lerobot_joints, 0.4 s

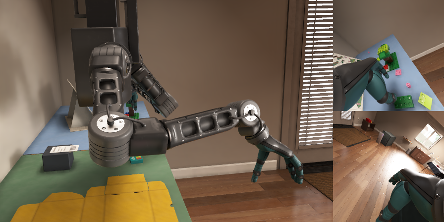R joints 0 65 -6 114 48 -61 28, 506 -407 927, 0 0 -100, 100 0 0, 96, tips 15 -12 123, 21 106 124, 4 106 125, -13 107 122. L joints 38 6 105 120 -26 -74 -17, 50 713 894, 5 3 -100, 28 -96 -1, 31, tips 15 -15 124, 15 -79 125, 7 -43 75, -10 -40 66. Torso joints 455. Base. Camera 169 -1238 1334, 4 97 -23, 100 -5 -3
{"right_j1.pos": -0.3, "right_j2.pos": 64.8, "right_j3.pos": -6.1, "right_j4.pos": 114.0, "right_j5.pos": 48.0, "right_j6.pos": -61.2, "right_j7.pos": 27.8, "right_grip.pos": 100, "right_thumb_x.pos": 15.0, "right_thumb_y.pos": -12.0, "right_thumb_z.pos": 123.1, "right_index_x.pos": 21.1, "right_index_y.pos": 105.7, "right_index_z.pos": 124.2, "right_middle_x.pos": 4.0, "right_middle_y.pos": 106.3, "right_middle_z.pos": 125.3, "right_ring_x.pos": -12.5, "right_ring_y.pos": 106.7, "right_ring_z.pos": 121.6, "left_j1.pos": 37.9, "left_j2.pos": 6.1, "left_j3.pos": 104.7, "left_j4.pos": 120.4, "left_j5.pos": -26.4, "left_j6.pos": -74.4, "left_j7.pos": -17.1, "left_grip.pos": 32, "left_thumb_x.pos": 15.2, "left_thumb_y.pos": -15.0, "left_thumb_z.pos": 124.2, "left_index_x.pos": 14.8, "left_index_y.pos": -78.5, "left_index_z.pos": 125.2, "left_middle_x.pos": 6.6, "left_middle_y.pos": -43.3, "left_middle_z.pos": 74.5, "left_ring_x.pos": -9.9, "left_ring_y.pos": -40.0, "left_ring_z.pos": 65.8, "t1.pos": 454.9, "forward.pos": 0.0, "left.pos": 0.0, "turn_left.pos": 0.0}

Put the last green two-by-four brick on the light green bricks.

{"right_j1.pos": -0.2, "right_j2.pos": 64.7, "right_j3.pos": -6.2, "right_j4.pos": 113.9, "right_j5.pos": 48.0, "right_j6.pos": -61.1, "right_j7.pos": 27.8, "right_grip.pos": 100, "right_thumb_x.pos": 14.9, "right_thumb_y.pos": -12.0, "right_thumb_z.pos": 123.1, "right_index_x.pos": 21.1, "right_index_y.pos": 105.6, "right_index_z.pos": 124.3, "right_middle_x.pos": 3.9, "right_middle_y.pos": 106.3, "right_middle_z.pos": 125.3, "right_ring_x.pos": -12.6, "right_ring_y.pos": 106.7, "right_ring_z.pos": 121.6, "left_j1.pos": 30.1, "left_j2.pos": -0.3, "left_j3.pos": 108.8, "left_j4.pos": 118.7, "left_j5.pos": -8.9, "left_j6.pos": -74.1, "left_j7.pos": -32.7, "left_grip.pos": 32, "left_thumb_x.pos": 15.3, "left_thumb_y.pos": -14.5, "left_thumb_z.pos": 124.2, "left_index_x.pos": 14.9, "left_index_y.pos": -78.0, "left_index_z.pos": 125.1, "left_middle_x.pos": 6.6, "left_middle_y.pos": -43.4, "left_middle_z.pos": 74.7, "left_ring_x.pos": -10.4, "left_ring_y.pos": -40.5, "left_ring_z.pos": 66.0, "t1.pos": 455.0, "forward.pos": 0.0, "left.pos": -0.1, "turn_left.pos": 0.0}
